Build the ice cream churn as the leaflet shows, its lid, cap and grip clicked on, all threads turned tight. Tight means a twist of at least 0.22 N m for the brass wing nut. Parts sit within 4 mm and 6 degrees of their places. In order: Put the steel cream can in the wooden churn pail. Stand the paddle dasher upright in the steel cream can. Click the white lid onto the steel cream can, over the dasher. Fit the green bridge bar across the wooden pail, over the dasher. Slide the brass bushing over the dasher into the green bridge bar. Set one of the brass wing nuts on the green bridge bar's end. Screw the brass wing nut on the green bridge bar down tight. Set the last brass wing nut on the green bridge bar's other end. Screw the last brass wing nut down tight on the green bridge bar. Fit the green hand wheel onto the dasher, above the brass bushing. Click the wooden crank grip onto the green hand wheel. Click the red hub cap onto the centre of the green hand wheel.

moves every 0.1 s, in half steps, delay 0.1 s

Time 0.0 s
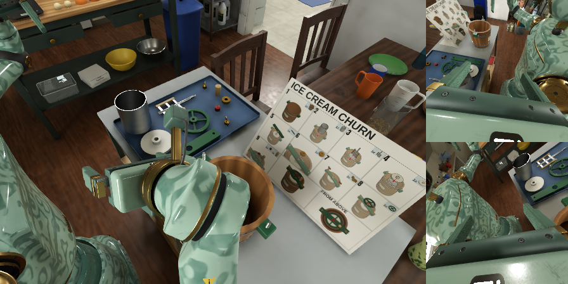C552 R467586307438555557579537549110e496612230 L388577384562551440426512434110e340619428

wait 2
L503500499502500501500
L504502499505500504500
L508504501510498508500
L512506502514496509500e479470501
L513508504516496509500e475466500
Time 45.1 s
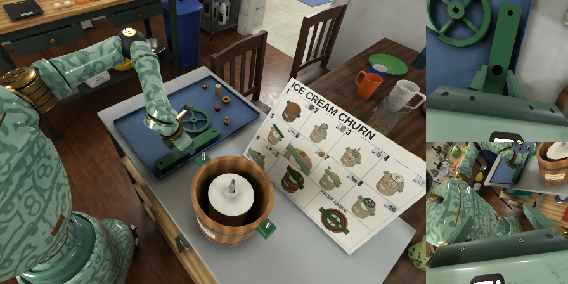C552 R437587261495555584591537481110e405612185 L485666376528593524564500423042e440602428

L509392486500516500500
L514386475501526498500e494438492
L520392464501536498500
L527400450500544500500
L535412438500548500500
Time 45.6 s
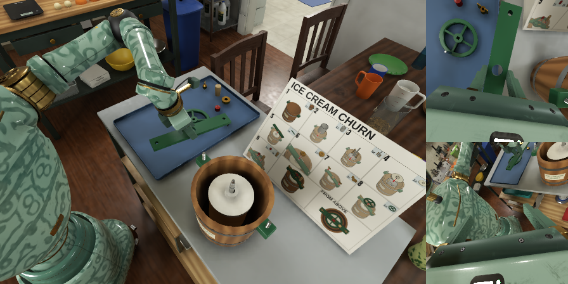C552 R437586261495555584591537481110e405612185 L489635369533593516543500410042e439587426

L541426427501552498500
L542438421501554498500
L540446421499554497500
L540454423499554497500
L540460423498554499500
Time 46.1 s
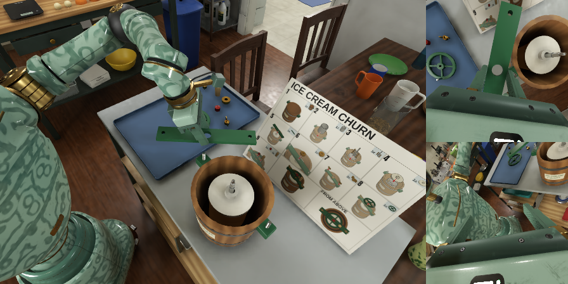C552 R437586261495555584591537481110e405612185 L500617349537593497493500400042e445579414

L538464422498556499500
L538470422499556497500
L538476422499554497500
L536486428500554500500
L531498436501552498500
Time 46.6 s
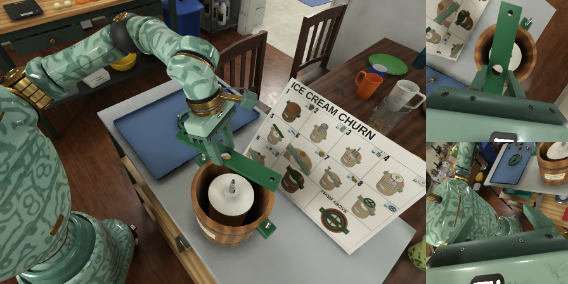C552 R437586261495555583591537481110e405612185 L511609327530593478442499418042e452577396

L521514454499538497500
L512524475498524499500
L506518489498512499500
L501506498
hold
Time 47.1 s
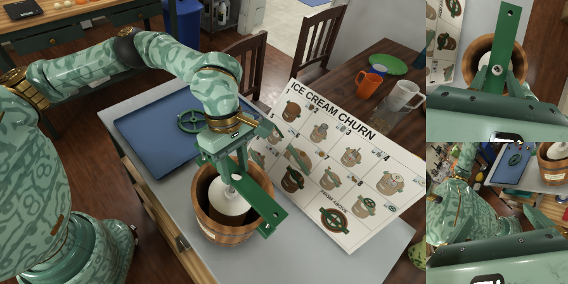C552 R437586261495555584591537481110e405612185 L516613318523593470423499437042e456580385

hold
hold
hold
L497514501
L496530499
L498536499
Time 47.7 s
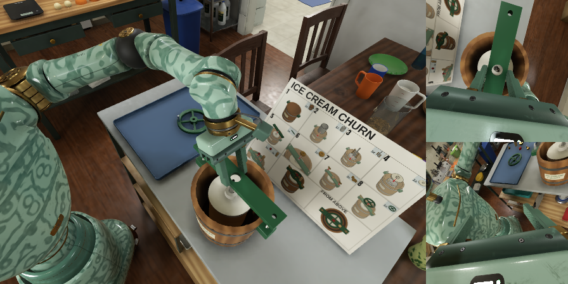C552 R437586261495555584591537481110e405612185 L516615318523593471423499436042e456581386

L497534501
L496532501
L497530501
L498524499
L497518501
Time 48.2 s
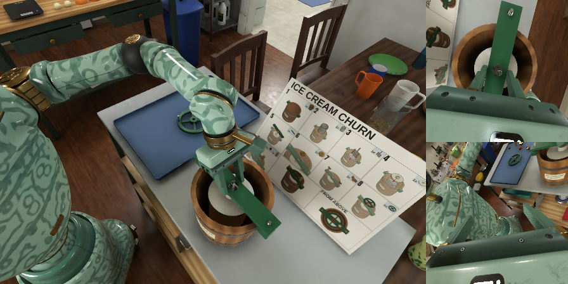C552 R437586261495555584591537481110e405612185 L516625318523593471423499436042e457586389

L497508501
hold
hold
L498502499500502500512
hold
hold
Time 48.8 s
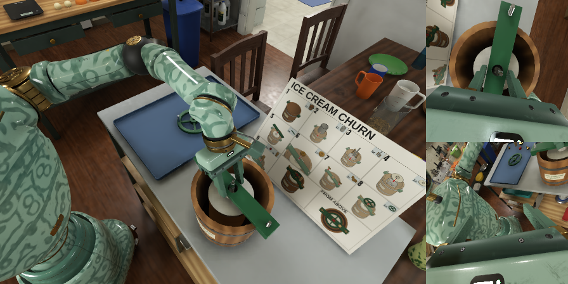C552 R437586261495555584591537481110e405612185 L516627318524593471423500437053e458588389

hold
L499494504498498499500
L501472515499492497500
L504450533499484496500
L505458569498472493500
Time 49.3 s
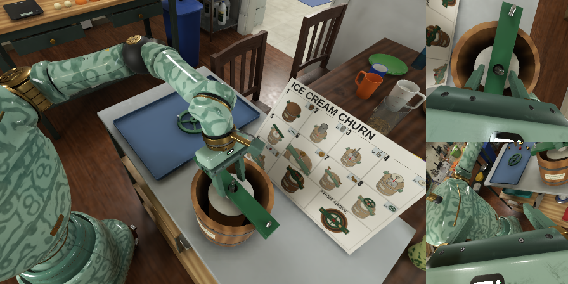C552 R437587261495555584591537481110e405612185 L516625319525592471424500435054e457587390

L508476604497462491500
L509492621497460491500
L509502623499462491489
L507508620501466492500
L507512620499468491500
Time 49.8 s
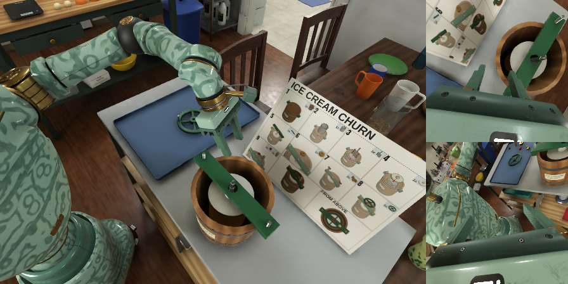C552 R437586261495555584591537481110e405612185 L518619346541589480450503414043e449585411

L507514622498466493500
L507516622498466493500
L507518620499466491500
L507522620501466492500
L505524619501466492500
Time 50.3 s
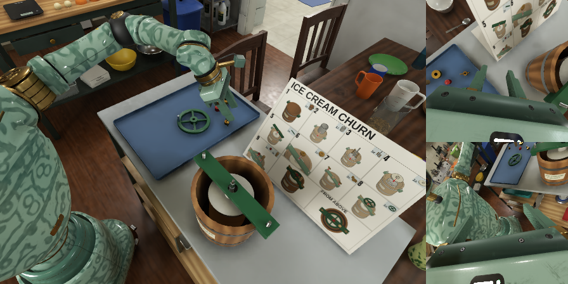C552 R437586261495555584591537481110e405612185 L520624380553585493480504402043e436591429

L505526619499468491500
L505526619499468491500
L506530618498468493500
L505538613498468493500
L504548611499468491500
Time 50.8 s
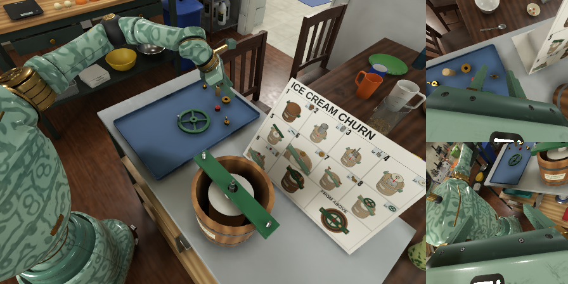C552 R437586261495555584591537481110e405612185 L521630410558581508509503400043e425598440

L501564599501468492500
L501576582501470492500
L500576552500480494500
L500564525499490497500e502510501
L500536506
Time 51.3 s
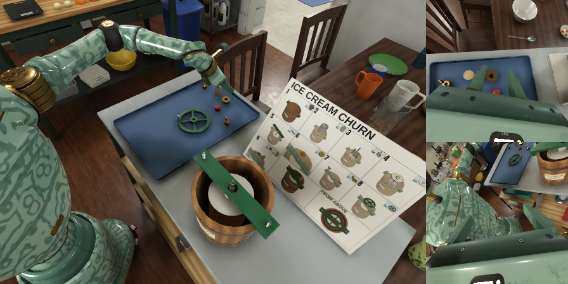C552 R437586261495555584591537481110e405612185 L522650438559577525539500408043e420605443

hold
L498498499
hold
L498504499
L498528499
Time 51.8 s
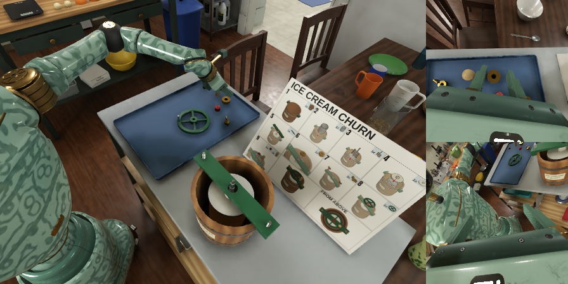C552 R437586261495555584591537481110e405612185 L522654439559577525540500408043e420605443

L495550503
L497550503
L497536501
L498518499
hold
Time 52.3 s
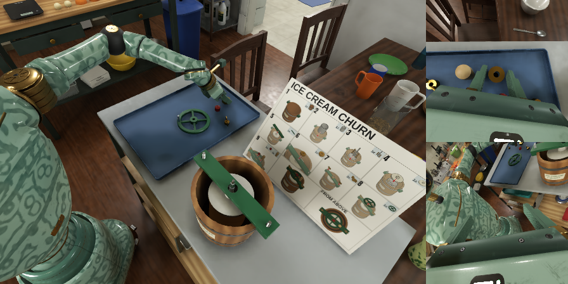C552 R437586261495555584591537481110e405612185 L522665440559577526540500408043e421608443

hold
L498498499500500500460
L498498499500500500460
L500500500500500500465
hold
hold
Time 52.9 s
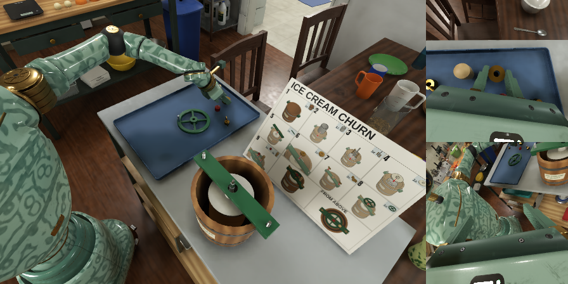C552 R437586261495555584591537481110e405612185 L522665439559577526540500408035e421608443

hold
L498466499
L500432494500502500500
L500406479500512500500
L500396460500522500500
L498400441500530500500
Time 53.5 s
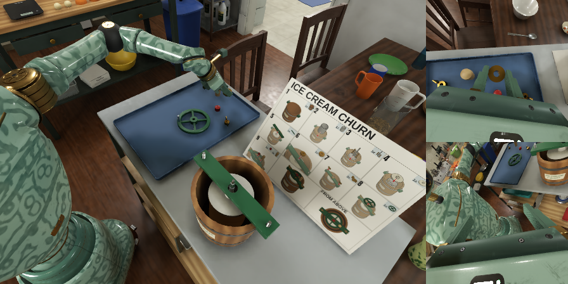C552 R437586261495555584591537481110e405612185 L522650436560577522534500406035e419605444

L500408422500536500500
L500420410500538500500
L497430398500536500500e516472488
L497440392500536500500
L496446389500536500500
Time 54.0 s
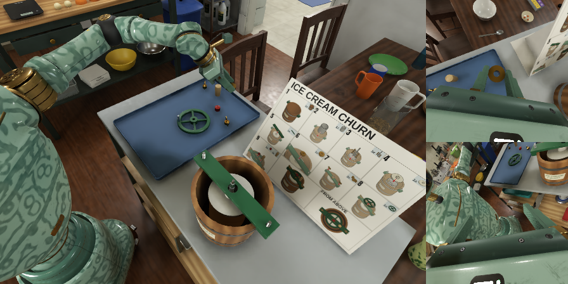C552 R437586261495555584591537481110e405612185 L522629415564577503504500400035e421599442

L495452387498538499500
L495454387498538499500
L495458387500538500500
L493460384500540500500e539474464
L492464382498540499500e541476459
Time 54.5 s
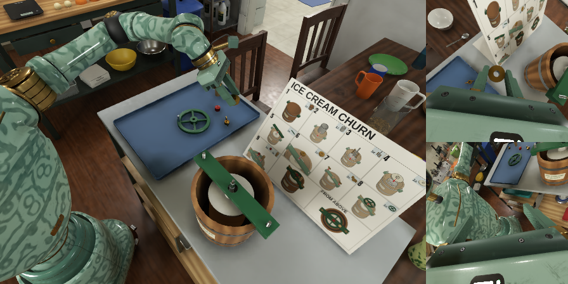C552 R437586261495555584591537481110e405612185 L521615380560577478465501406035e431593435

L492468382498540499500e545480453
L492472382498540499500e546484448
L493474380498540499500e546484441
L491478379500540500500e544484434
L488484381500540500500
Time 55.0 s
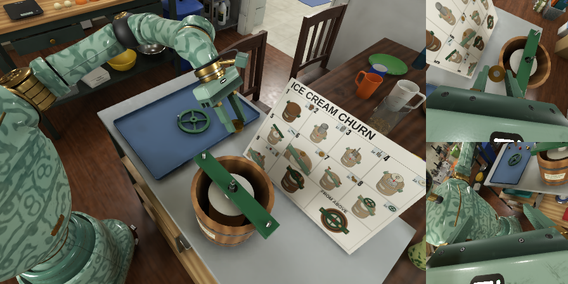C552 R437587261495555584591537481110e405612185 L519607347547577456432500427035e443587421

L488492381498542499500
L490500387498544499500
L492516415498536499500
L493526445499526497500
L495520475
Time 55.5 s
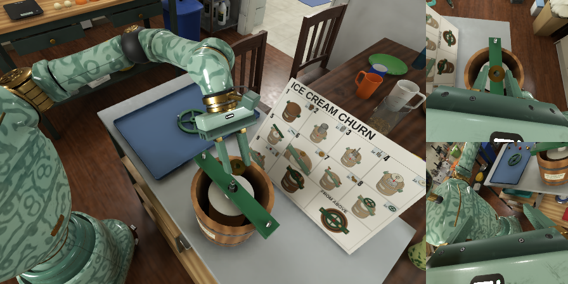C552 R437587261495555584591537481110e405612185 L517608318528577442410500457035e454587401

L497506495500504500500
hold
hold
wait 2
L499498504
hold
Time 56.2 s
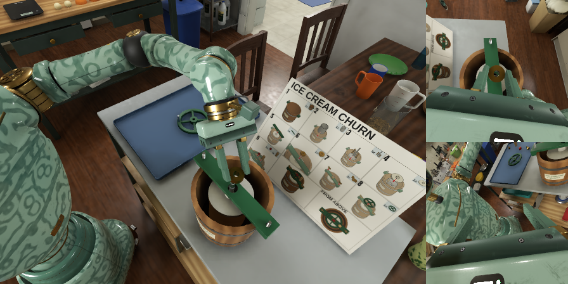C552 R437586261495555584591537481110e405612185 L517610316526577441408500461035e455588399

hold
hold
L496514501
L492530499
L494534500
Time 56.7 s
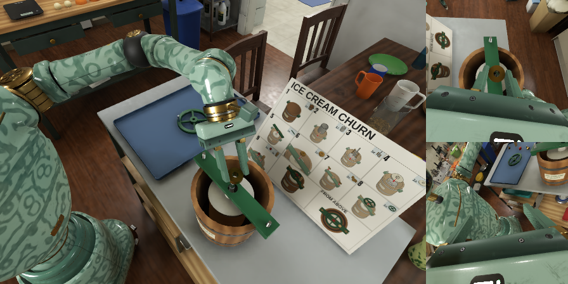C552 R437586261495555584591537481110e405612185 L516612316526577441408501461035e455589400

L497532501
L500530500
L502530501
L502528501
L502526501
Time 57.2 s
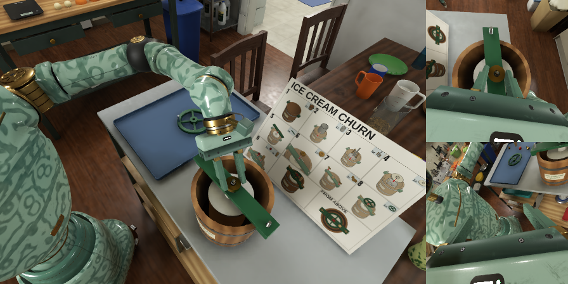C552 R437586261495555584591537481110e405612185 L516621316526577441408501461035e455594401

L500524500
L499522497
hold
L499524497
hold
hold
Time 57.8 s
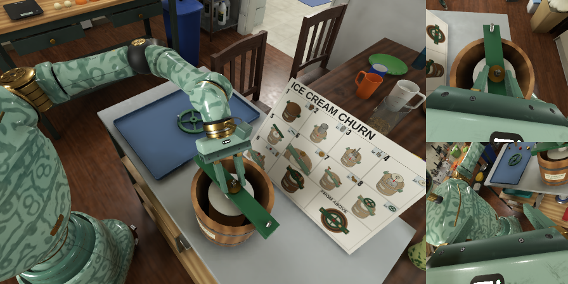C552 R437586261495555584591537481110e405612185 L517624316527575440408501460035e455597402

L498512499
L497502501503500503517
L497500501
hold
hold
L499494504
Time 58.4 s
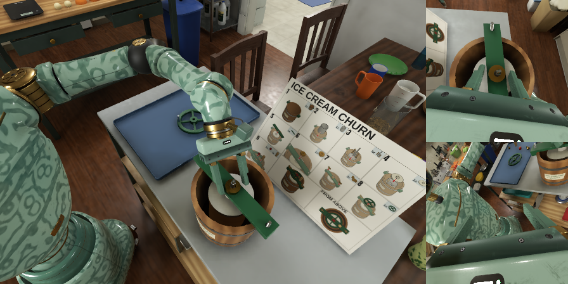C552 R437586261495555584591537481110e405612185 L516624316526576441408500461052e456596402

L499474516500494500500
L497456537501486498500
L493460573499478497500
L489478606499472497500
L488494620499472497500
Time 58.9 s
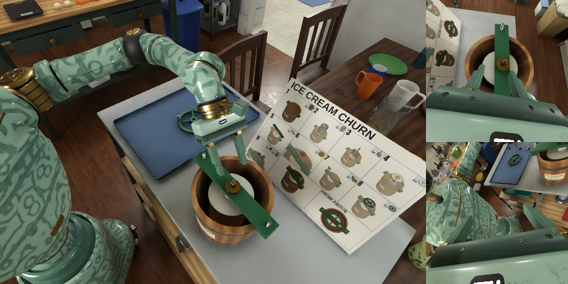C552 R437586261495555584591537481110e405612185 L516617325532576444413501451052e452593409

L488502620498474499495
L486506620498474499500
L486508620499476497500
L486512622499478497500
L486514622498476499500e428512559
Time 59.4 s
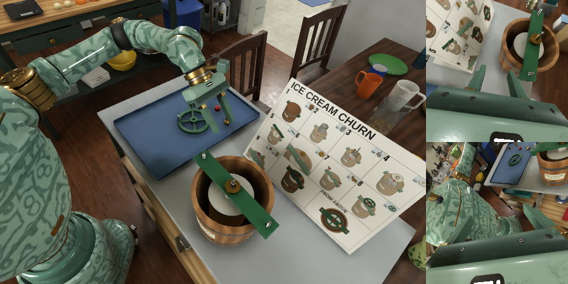C552 R437586261495555584591537481110e405612185 L512618362549574453429502429047e435596432

L486516620498476499500
L487516618499476497500
L486518620501476498500
L486520620501476498500
L487522618498476499500
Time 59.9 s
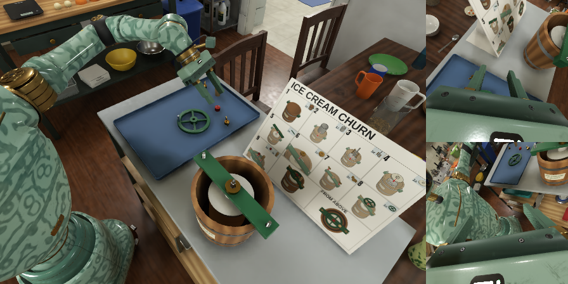C552 R437586261495555584591537481110e405612185 L508622395560572465448502415047e415601446

L487522618498478499500
L487524618501478498500
L485526619501476498500
L485530617499476497500
L486534615499478497500
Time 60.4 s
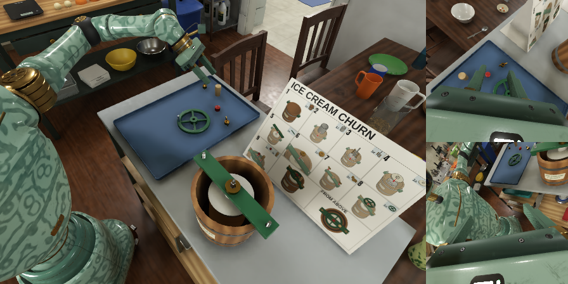C552 R437586261495555584591537481110e405612185 L504629425567570477466501406047e398605451

L486542613499476497500
Re500498500 L486552607499476497500e472514503
L488566595499476497500
L489574580499476497500
L491576554500484500500
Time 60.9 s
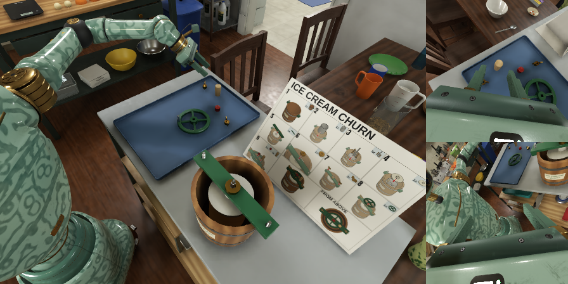C552 R437586261495555584591537481110e405612185 L500645458573568492490500401047e389608452

L493564527
L497536510
hold
L499500497
hold
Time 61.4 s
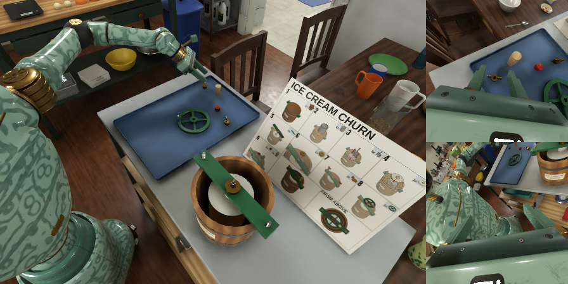C552 R437586261495555584591537481110e405612185 L499656463573568496494500400047e388609452

L500504500
L500528500500498500500
L500550500
L500550500
L498538499
